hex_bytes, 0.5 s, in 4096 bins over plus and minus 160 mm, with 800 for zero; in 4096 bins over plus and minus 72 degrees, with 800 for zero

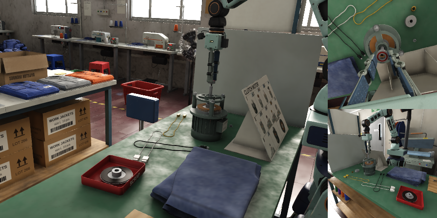R 222 240 1237, 0 100 0, 52 0 86, 32. Base. Camera 520, 1 31 95, 100 -5 0

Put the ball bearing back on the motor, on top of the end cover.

8027FE890800800800FFF800800800
